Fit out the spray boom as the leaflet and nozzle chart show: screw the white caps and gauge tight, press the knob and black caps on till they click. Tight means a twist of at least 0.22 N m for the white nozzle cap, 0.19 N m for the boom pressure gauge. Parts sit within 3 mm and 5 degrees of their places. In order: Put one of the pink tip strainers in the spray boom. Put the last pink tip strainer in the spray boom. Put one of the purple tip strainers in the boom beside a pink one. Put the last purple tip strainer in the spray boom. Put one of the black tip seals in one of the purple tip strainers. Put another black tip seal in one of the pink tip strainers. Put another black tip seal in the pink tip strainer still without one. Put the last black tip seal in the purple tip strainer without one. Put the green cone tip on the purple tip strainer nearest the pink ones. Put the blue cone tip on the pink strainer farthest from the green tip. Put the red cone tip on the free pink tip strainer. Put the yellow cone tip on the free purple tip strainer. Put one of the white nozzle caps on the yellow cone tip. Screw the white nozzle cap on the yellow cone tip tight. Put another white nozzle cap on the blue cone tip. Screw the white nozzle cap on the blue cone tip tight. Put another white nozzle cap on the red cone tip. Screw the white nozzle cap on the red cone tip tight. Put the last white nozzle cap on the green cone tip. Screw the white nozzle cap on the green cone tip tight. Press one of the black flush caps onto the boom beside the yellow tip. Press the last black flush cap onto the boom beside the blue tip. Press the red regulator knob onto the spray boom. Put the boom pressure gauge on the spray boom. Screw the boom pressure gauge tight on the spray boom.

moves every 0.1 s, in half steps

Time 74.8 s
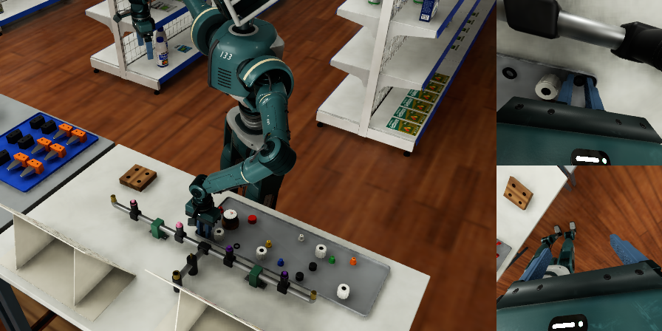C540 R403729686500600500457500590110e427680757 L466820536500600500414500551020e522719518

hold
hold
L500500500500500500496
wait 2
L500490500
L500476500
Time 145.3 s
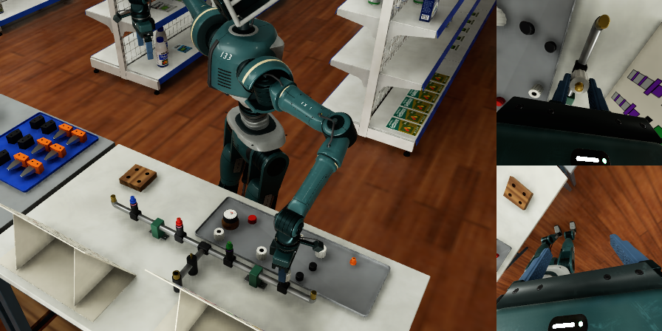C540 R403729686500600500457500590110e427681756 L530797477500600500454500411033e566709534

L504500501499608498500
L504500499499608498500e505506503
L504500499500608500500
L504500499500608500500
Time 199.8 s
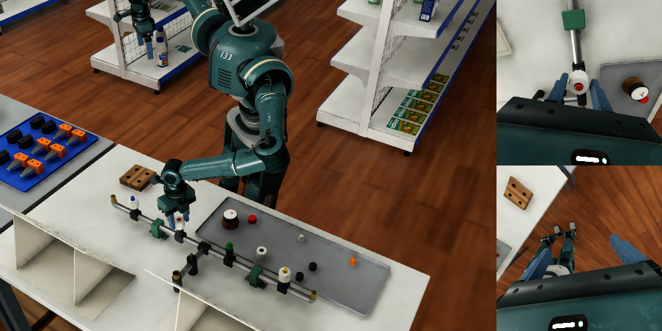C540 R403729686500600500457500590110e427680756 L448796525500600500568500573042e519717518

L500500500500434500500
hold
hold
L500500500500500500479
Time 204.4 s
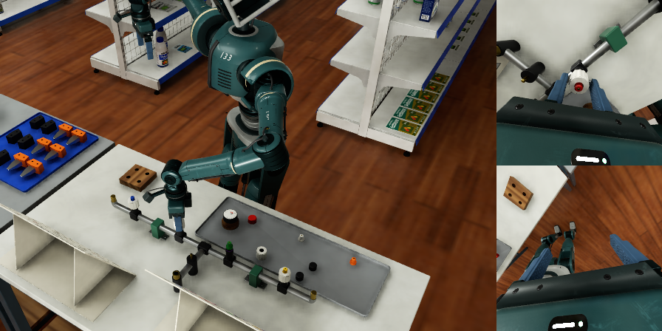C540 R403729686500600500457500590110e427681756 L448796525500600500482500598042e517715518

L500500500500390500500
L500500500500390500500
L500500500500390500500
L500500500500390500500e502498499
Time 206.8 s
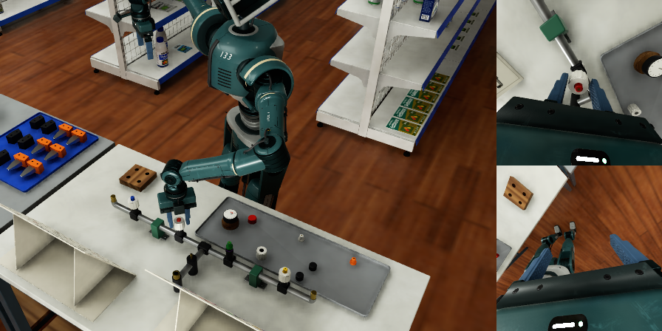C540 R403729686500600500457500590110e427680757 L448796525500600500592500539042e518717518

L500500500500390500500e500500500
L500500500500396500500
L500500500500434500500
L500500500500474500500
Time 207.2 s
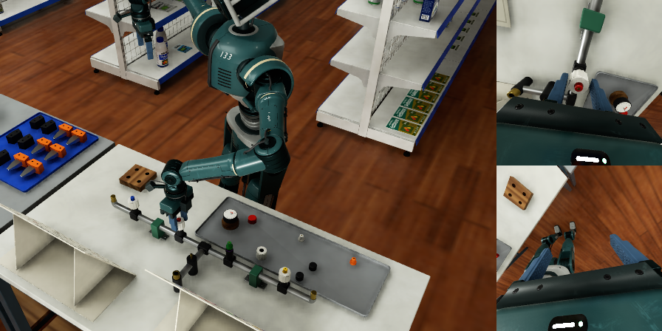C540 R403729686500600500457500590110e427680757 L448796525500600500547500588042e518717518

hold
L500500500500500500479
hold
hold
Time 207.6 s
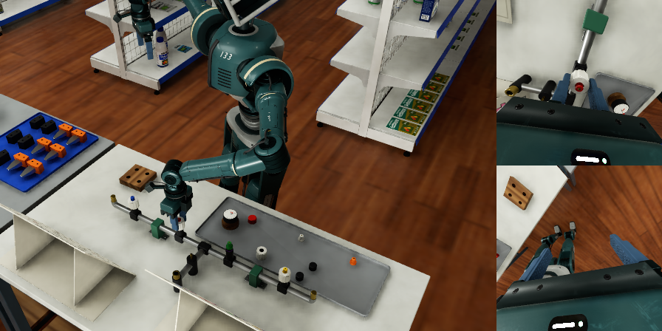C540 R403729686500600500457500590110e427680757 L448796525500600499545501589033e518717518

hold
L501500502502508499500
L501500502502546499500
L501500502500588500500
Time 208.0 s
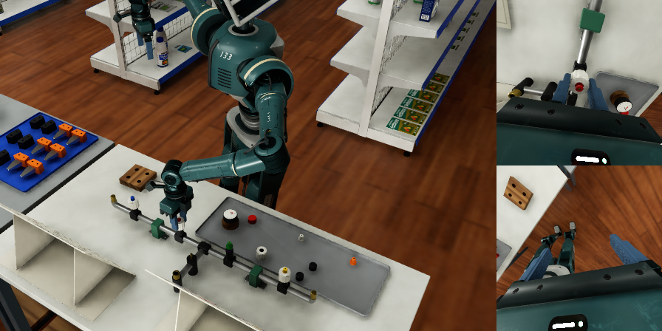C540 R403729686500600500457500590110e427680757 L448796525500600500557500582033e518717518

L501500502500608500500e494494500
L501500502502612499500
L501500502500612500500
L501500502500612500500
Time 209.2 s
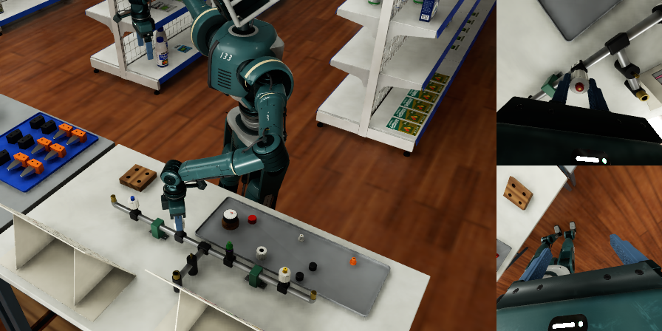C540 R403729686500600500457500590110e427681756 L448797525500600499509499400033e517716518

L502500501502612499500
L502500501502612499500
L502500501500612500500e500496500
L502500501500612500500
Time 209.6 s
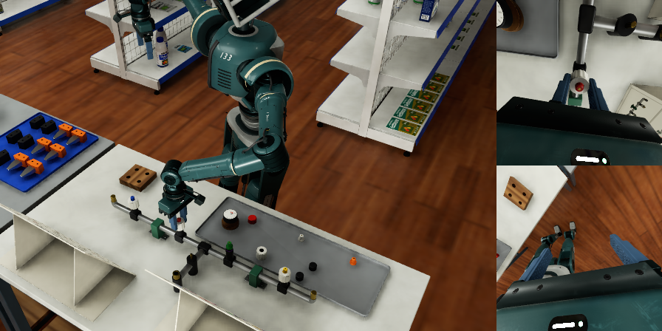C540 R403729686500600500457500590110e427681756 L448797525500600499433499426033e518716518

L502500501502610499500
L502500499502610499500
L502500499500612500500e500496500
L502500499500612500500
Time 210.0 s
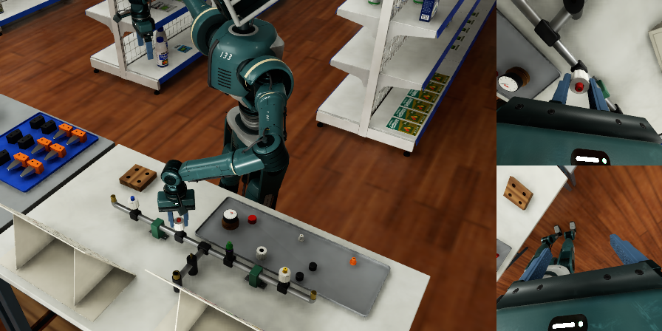C540 R403729686500600500457500590110e427680757 L448797525500600499400500499033e517715518

L502500499502610499500
L502500499500610500500
L502500499500612500500e496492499
L500500500500612500500
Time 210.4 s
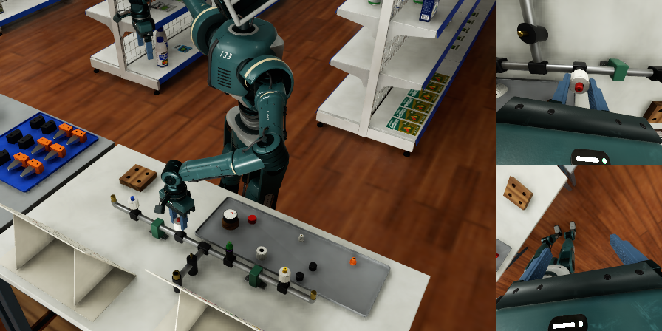C540 R403729686500600500457500590110e427680757 L448797525500600500424500565033e517714518

L500500500500610500500
L500500500500604500500
L500500500500566500500
L500500500500526500514
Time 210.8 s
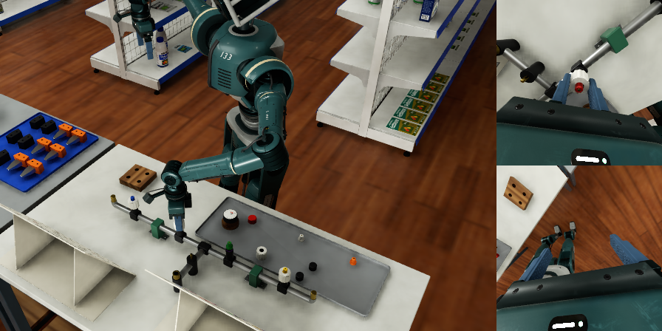C540 R403729686500600500457500590110e427680756 L448797525500600500492500600033e517714518

L501500502500504500509
hold
L500500500
hold
hold
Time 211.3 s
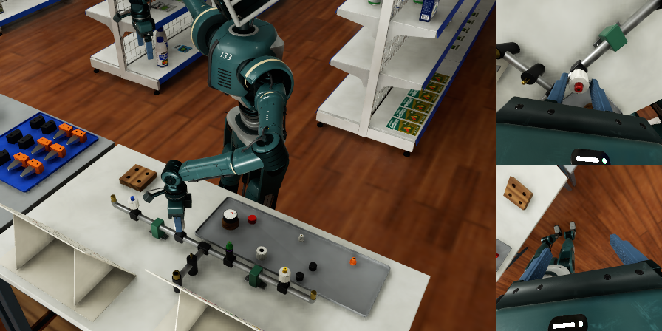C540 R403729686500600500457500590110e427680756 L448797525500600500494500600042e517714518

L500500500500454500500
L500500500500408500500
L500500500500390500500e502498499
L500500500500390500500
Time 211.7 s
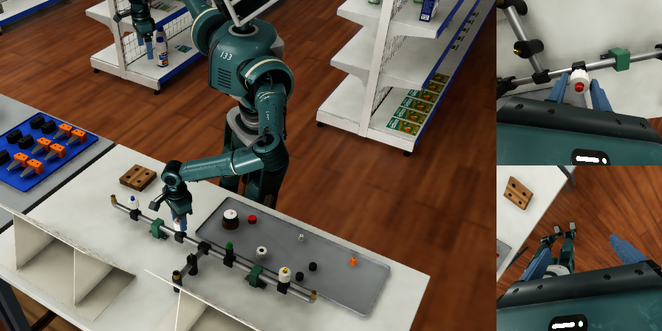C540 R403729686500600500457500590110e427681756 L448797525500600500444500583042e517715518

L500500500500390500500
L500500500500390500500
L499500498500390500500e502498499
L500500500500388500500
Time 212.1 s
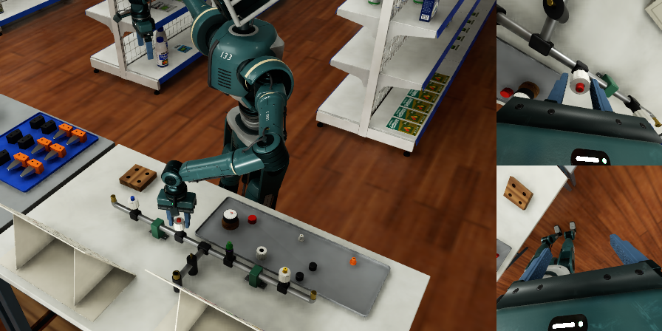C540 R403729686500600500457500590110e427681756 L448797525500600500400500506042e517715518

L500500500500388500500
L500500500500390500500
L500500500500390500500e500500500
L500500500500390500500
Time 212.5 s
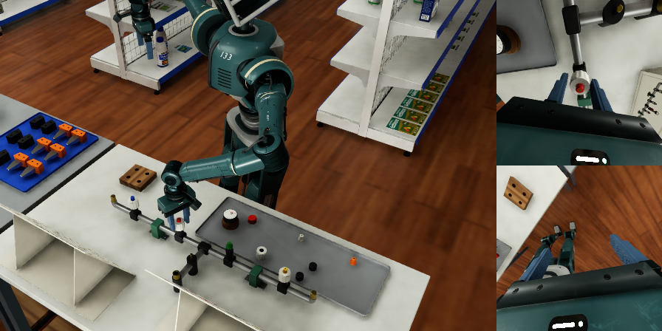C540 R403729686500600500457500590110e427680756 L448797525500600500428500431042e518716518

L500500500500388500500
L500500500500388500500
L500500500500390500500e500496500
L500500500500390500500
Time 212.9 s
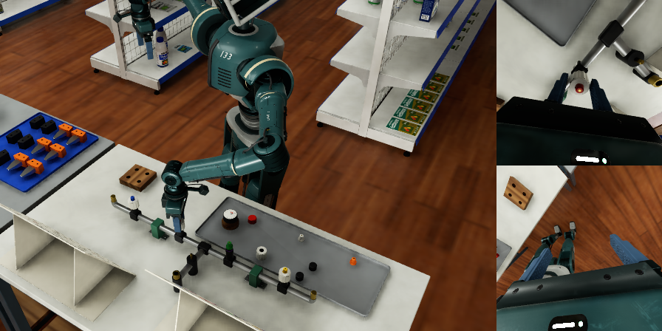C540 R403729686500600500457500590110e427680757 L448797525500600500501500400042e518716518

L500500500500390500500
L500502500499388498500
L500500500499388498500
L500500500500390500500e502500499
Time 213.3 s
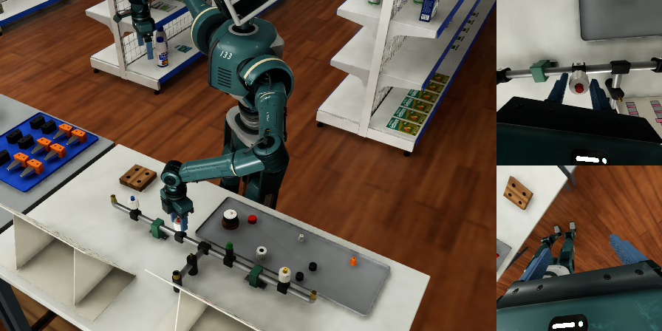C540 R403729686500600500457500590110e427680757 L448797525500600500574500433042e518717518

L500500500500390500500
L500498500500388500500
L500500500500388500500e502498499
L500500500500388500500
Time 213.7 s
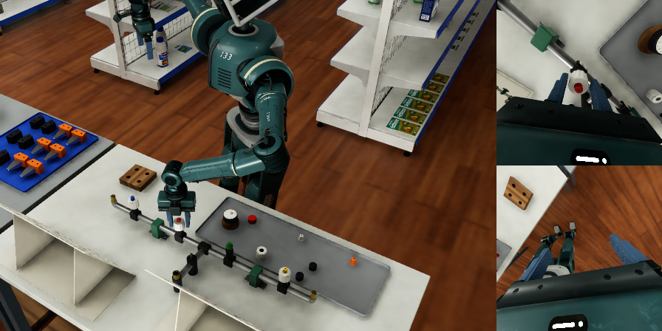C540 R403729686500600500457500590110e427680756 L448797525500600500600500509042e518716518

L500500500500390500500
L501500502499390498500
L500500500499390498500
L500500500500396500500e500498500
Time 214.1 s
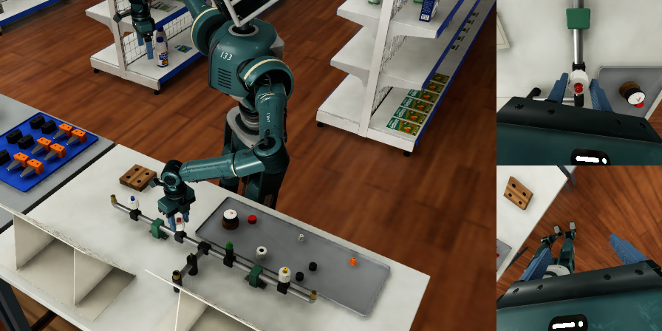C540 R403729686500600500457500590110e427681756 L448797525501600499562500579042e518717518

L500500500500434500500
L500500500500476500500
hold
L500500500500500500479
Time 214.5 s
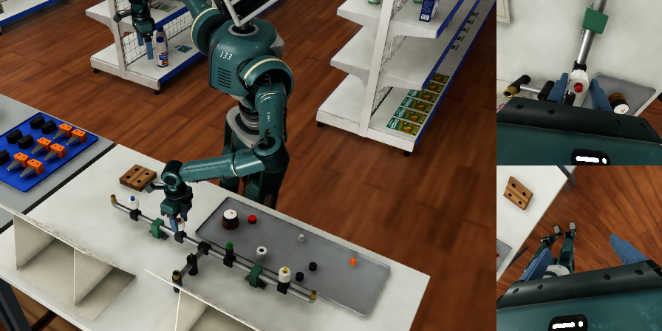C540 R403729686500600500457500590110e427680757 L448797525500600499545500589042e518717518

hold
hold
hold
L501500502502508499500
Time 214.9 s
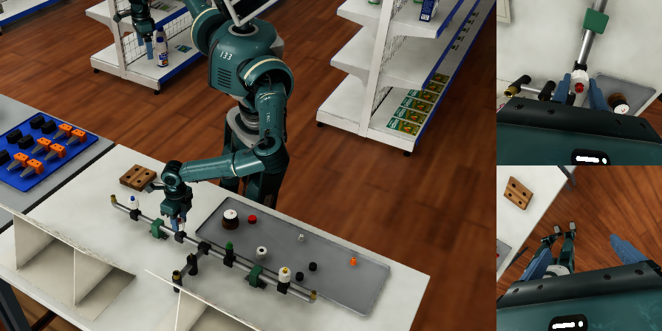C540 R403729686500600500457500590110e427680757 L448797525500600499546500589033e518717518

L501500502502544499500
L501500502500582500500
L501500502502602499500
L501500502502606499500e496494499
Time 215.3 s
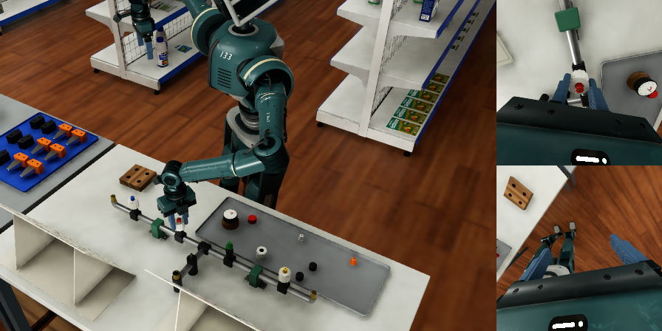C540 R403729686500600500457500590110e427680757 L448797525500600499588500548033e518717518

L501500502502608499500
L501500502502606499500
L501500504502606499500
L501500504502606499500
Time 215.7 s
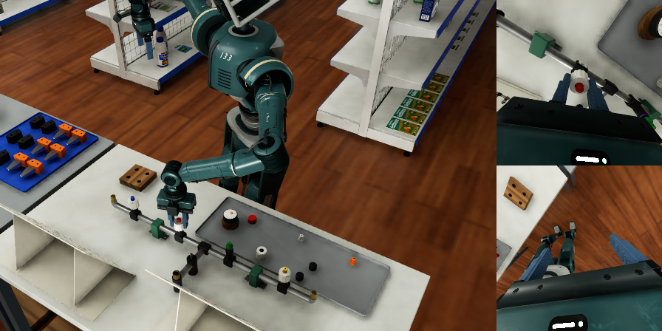C540 R403729686500600500457500590110e427681756 L448797525500600499596500472033e518717518

L503500503502606499500e500496500
L503500503502608499500
L503500503502606499500
L503500503502606499500
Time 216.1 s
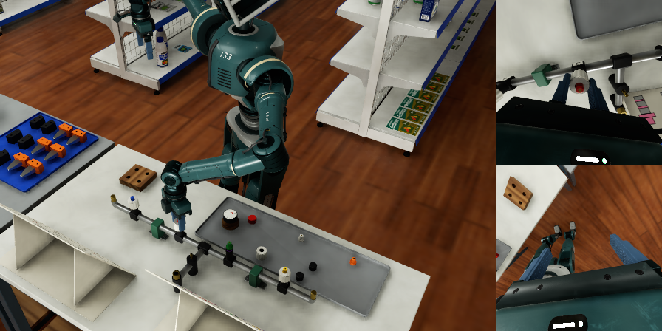C540 R403729686500600500457500590110e427680757 L448797525500600499548499412033e518716518

L502500501502606499500e496494499
L502500501502606499500
L502500501502606499500
L502500501502606499500
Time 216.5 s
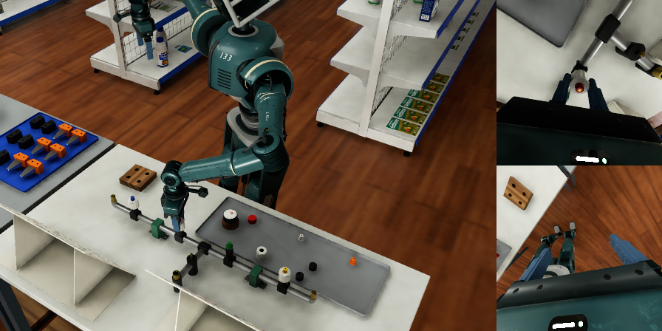C540 R403729686500600500457500590110e427681756 L448797525500600499472499404033e517716518

L502500501502606499500
L502500501502606499500
L502500501502606499500e500496500
L502500499500606500500
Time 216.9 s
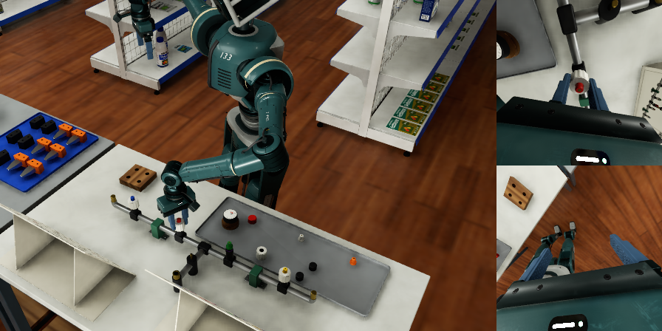C540 R403729686500600500457500590110e427681756 L448797525500600500412500452033e517716518

L502500499500604500500
L502500499500606500500
L502500499500606500500e500496500
L502500499500602500500
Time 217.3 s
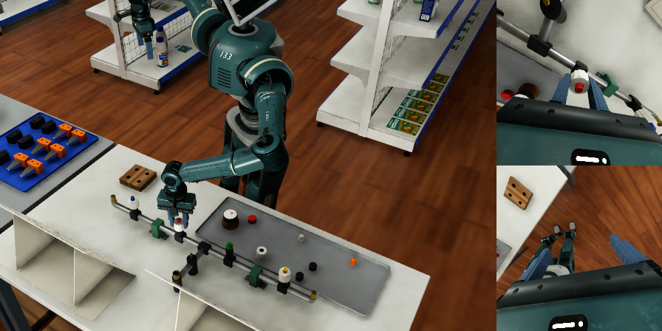C540 R403729686500600500457500590110e427680757 L448798525500600500402500518033e517715518

L502500499500576500500
L502500499500548500500
L502500499500534500500
L500500500500530500500
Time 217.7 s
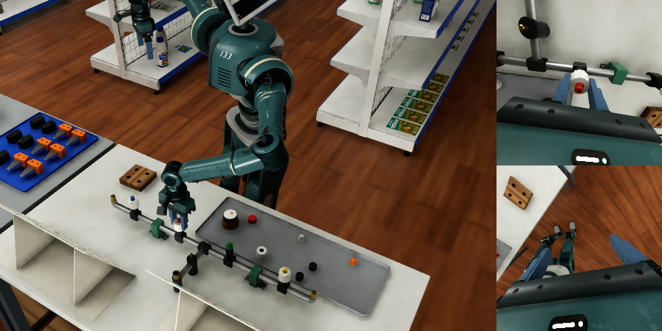C540 R403729686500600500457500590110e427680757 L448798525500600500420500560033e517715518

L500500500500530500500
L500500500500530500500
L500500500500520500500
hold
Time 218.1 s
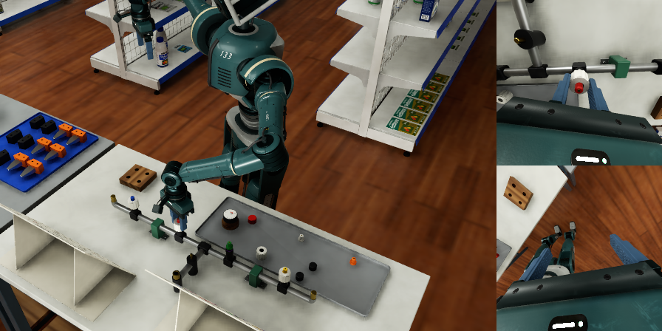C540 R403729686500600500457500590110e427680757 L448798525500600500431500572032e517715518

hold
L500500500500516500500
L500500500500526500500
L500500500500522500500e496492499
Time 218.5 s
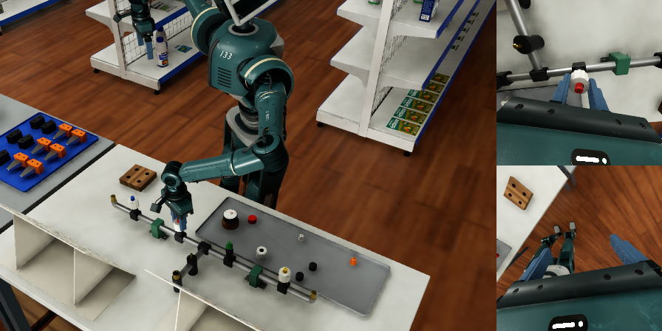C540 R403729686500600500457500590110e427680757 L448798525500600500438500578033e517715518

hold
hold
hold
hold
L500500500500504500515
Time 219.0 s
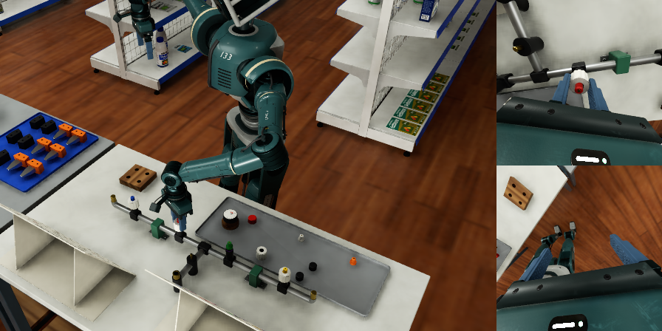C540 R403729686500600500457500590110e427680756 L448798525500600500440500580032e517714518

L500500500500504500510
hold
L500500500500500500500
L500498500
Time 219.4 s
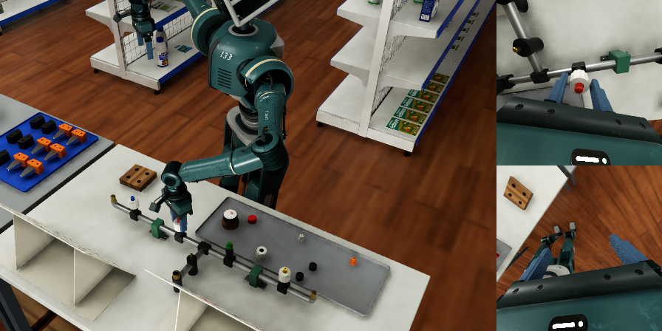C540 R403729686500600500457500590110e427680756 L448798525500600500441500580042e517714518

L500488500
L500472500
L502452499500496500500
L508438500500492500504
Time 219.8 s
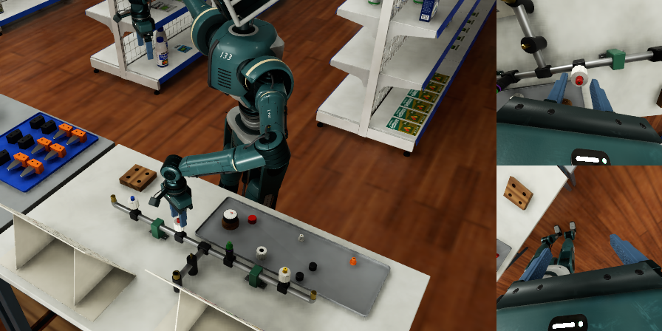C540 R403729686500600500457500590110e427680756 L449790525500600500439500579043e519713518

L527448501500482500500
L551468505500472500500
L578490504500466500500
L599508501500464500500
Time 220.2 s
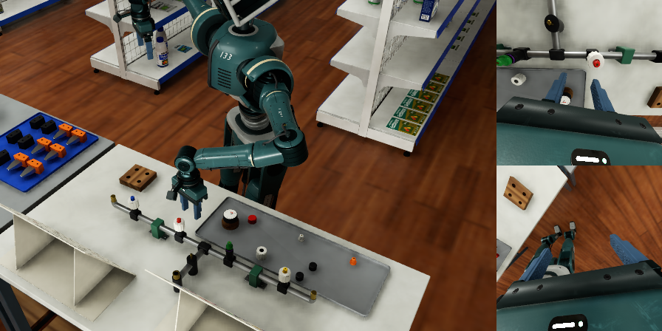C540 R403729686500600500457500590110e427680756 L461785526500600499424500565046e531712519

L607524497502464499500
L603530491501466498500
L602536485499466498500
L599540482500466500500
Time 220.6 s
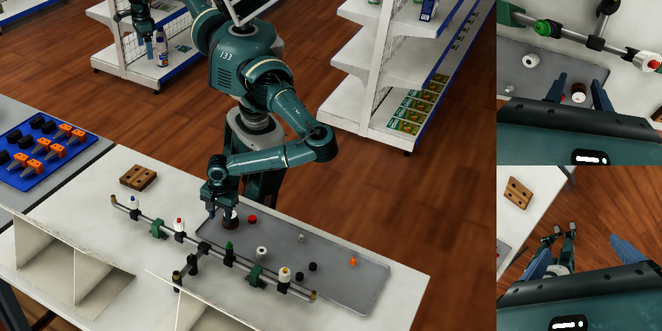C540 R403729686500600500457500590110e427681756 L484792524500600500410500543046e552714526

L598542478500466500500e579504549
L596544472500466500500e571502547
L591548470500466500500e557498543
L587550469499466498500e543500536
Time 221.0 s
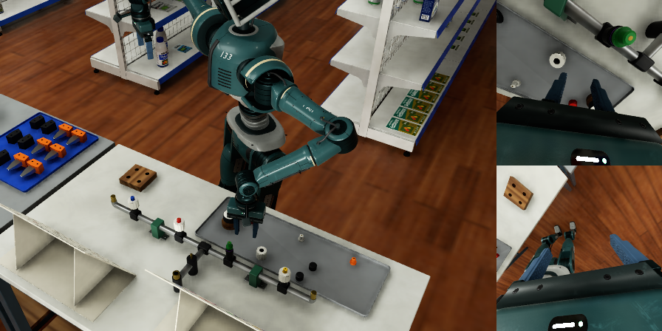C540 R403729686500600500457500590110e427680757 L504802518500600500402499519046e568714535

L571546471499466498500
L552540476500468500500
L531530485500474500500
L514518492500480500500
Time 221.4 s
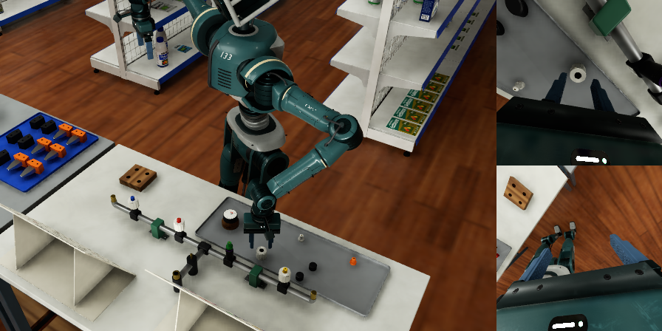C540 R403729686500600500457500590110e427681756 L514809514500600500400500497046e571714539

L505508497
hold
hold
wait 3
L500500500500498500500
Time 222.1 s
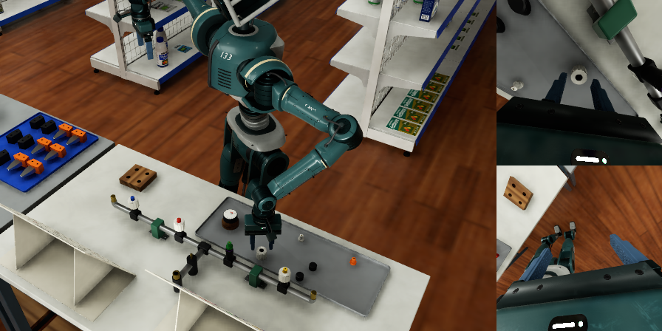C540 R403729686500600500457500590110e427681756 L514810514500600500400500495046e571714539

hold
hold
L501508502
L499518502
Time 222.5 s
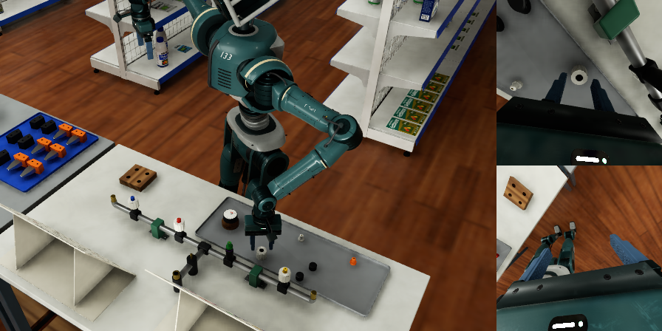C540 R403729686500600500457500590110e427681756 L514811514500600500400500494046e571714539

L499530502
L501536502e475494478
L500530500e475490478
L500520500e482494486
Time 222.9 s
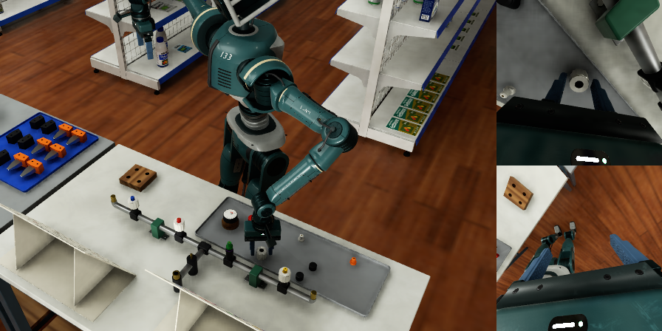C540 R403729686500600500457500590110e427680756 L514818514500600500400500494046e566713535

Le492498492
hold
hold
L500500500500500500475
